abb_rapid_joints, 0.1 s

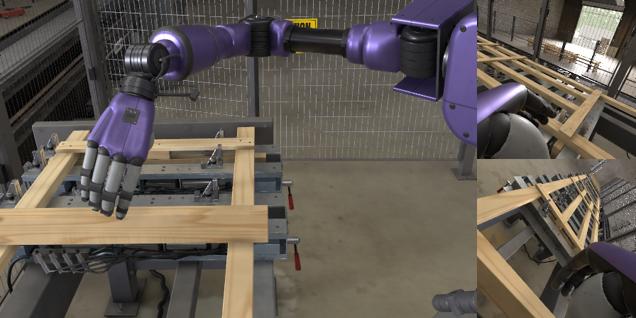R joints 81 79 -71 94 -85 56 140, 789 -705 973, 23 -23 -95, 69 72 -1, 94, tips 26 22 217, 36 142 219, 7 143 219, -22 143 213, -48 147 191. L joints 38 15 -19 123 37 -83 64, 754 51 1042, 9 -77 -64, -100 -8 -4, 168, tips 26 18 216, 37 -182 218, 7 -183 219, -22 -184 213, -49 -181 180. Torso joints 401. Camera 1272 261 1615, -59 -66 -47, -73 68 -4
T_ROB_R: MoveAbsJ [81.4,79.4,-70.9,93.9,-85.1,56.0,139.6], vmax, fine, tool0;
T_ROB_R: g_MoveTo 94.3;
T_ROB_R: Set_thumb [26.4,21.6,217.5];
T_ROB_R: Set_index [36.3,141.8,219.4];
T_ROB_R: Set_middle [6.8,142.6,219.3];
T_ROB_R: Set_ring [-21.7,143.4,212.8];
T_ROB_R: Set_little [-48.2,146.9,191.1];
T_ROB_L: MoveAbsJ [38.0,14.5,-19.2,122.6,37.0,-83.5,64.1], vmax, fine, tool0;
T_ROB_L: g_MoveTo 168.0;
T_ROB_L: Set_thumb [26.2,18.5,216.2];
T_ROB_L: Set_index [36.9,-182.3,218.3];
T_ROB_L: Set_middle [7.0,-182.9,219.3];
T_ROB_L: Set_ring [-21.9,-183.9,212.8];
T_ROB_L: Set_little [-49.1,-180.8,180.0];
Set_torso [401.5];

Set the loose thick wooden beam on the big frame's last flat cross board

T_ROB_R: MoveAbsJ [79.7,79.0,-71.3,92.6,-84.8,54.1,138.1], vmax, fine, tool0;
T_ROB_R: g_MoveTo 71.0;
T_ROB_R: Set_thumb [26.4,34.2,217.5];
T_ROB_R: Set_index [36.3,129.2,219.4];
T_ROB_R: Set_middle [6.8,129.9,219.3];
T_ROB_R: Set_ring [-21.7,130.8,212.8];
T_ROB_R: Set_little [-48.2,134.3,191.1];
